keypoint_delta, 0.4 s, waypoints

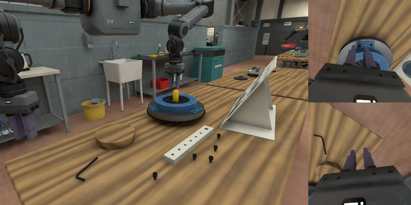R -378 251 461, 1 100 0, -100 1 4, 25. L 103 241 941, 0 100 0, 90 0 -44, 25. Base. Camera 1218, -1 33 94, 100 2 0

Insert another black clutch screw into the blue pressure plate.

R500500500 L500500500 B500500541
